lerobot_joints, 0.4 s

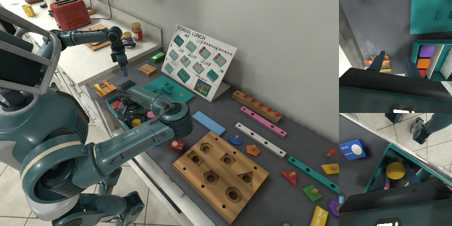R joints 99 16 -105 113 -86 75 -130, 342 -3 50, 0 1 -100, -71 70 1, 50. L joints 97 59 -91 101 95 -95 -151, 460 299 127, 0 0 -100, -22 -97 0, 56. Torso joints 375. Base. Camera 139 -553 730, 40 54 -74, 79 -62 -3
{"right_j1.pos": 99.1, "right_j2.pos": 15.9, "right_j3.pos": -104.8, "right_j4.pos": 112.9, "right_j5.pos": -86.3, "right_j6.pos": 75.0, "right_j7.pos": -130.2, "right_grip.pos": 45, "left_j1.pos": 97.1, "left_j2.pos": 58.8, "left_j3.pos": -91.2, "left_j4.pos": 100.8, "left_j5.pos": 94.6, "left_j6.pos": -94.5, "left_j7.pos": -150.8, "left_grip.pos": 51, "t1.pos": 375.0, "forward.pos": 0.0, "left.pos": 0.0, "turn_left.pos": 0.0}

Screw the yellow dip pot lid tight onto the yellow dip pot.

{"right_j1.pos": 100.1, "right_j2.pos": 15.8, "right_j3.pos": -106.3, "right_j4.pos": 113.0, "right_j5.pos": -85.9, "right_j6.pos": 73.3, "right_j7.pos": -100.2, "right_grip.pos": 37, "left_j1.pos": 97.3, "left_j2.pos": 58.7, "left_j3.pos": -91.2, "left_j4.pos": 100.6, "left_j5.pos": 94.7, "left_j6.pos": -94.7, "left_j7.pos": -150.8, "left_grip.pos": 51, "t1.pos": 373.4, "forward.pos": 0.0, "left.pos": 0.0, "turn_left.pos": 0.0}
